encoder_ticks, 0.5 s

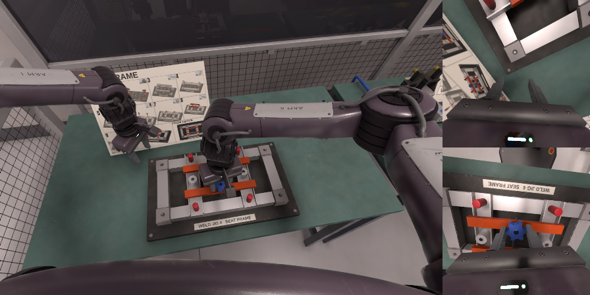R joints 79 10 -103 91 -76 -11 148, 405 19 94, 0 0 -100, -39 92 0, 41. L joints 102 42 -133 89 -55 9 -153, 508 290 101, 0 0 -100, -94 33 0, 53. Torso joints 880. Base. Head 3 56. Camera 128 5 709, 56 2 -83, 4 -100 0
2950,2158,882,3079,1187,1923,3730,41,3207,2529,530,3058,1425,2156,306,53,880,0,0,2048,2077,2681

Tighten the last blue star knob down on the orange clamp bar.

2968,2153,854,3079,1208,1946,3612,53,3206,2529,530,3059,1426,2154,306,53,881,0,0,2048,2077,2681
